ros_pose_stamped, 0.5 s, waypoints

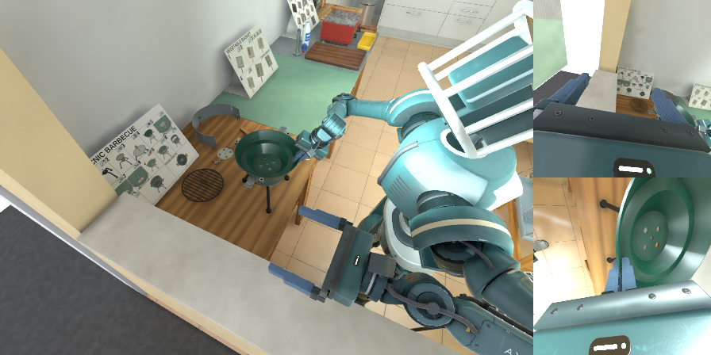R 413 -148 225, 48 -1 -88, 87 -5 48, 3. L 395 320 530, 95 -30 -7, -30 -95 1, 110. Base. Camera 402 516 941, 12 -61 -78, -98 -19 0
right_pose: {position: {x: 0.4129, y: -0.1479, z: 0.2253}, orientation: {x: 0.702, y: 0.666, z: 0.178, w: 0.176}}
right_gripper: {position: 0.0029}
left_pose: {position: {x: 0.3946, y: 0.3198, z: 0.5302}, orientation: {x: 0.724, y: -0.107, z: 0.673, w: 0.106}}
left_gripper: {position: 0.1100}
base: {forward: 0.0000, left: 0.0000, turn_left: 0.000}

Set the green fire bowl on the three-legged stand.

right_pose: {position: {x: 0.4145, y: -0.1456, z: 0.2073}, orientation: {x: 0.712, y: 0.653, z: 0.185, w: 0.178}}
right_gripper: {position: 0.0000}
left_pose: {position: {x: 0.3942, y: 0.3196, z: 0.5303}, orientation: {x: 0.724, y: -0.107, z: 0.673, w: 0.106}}
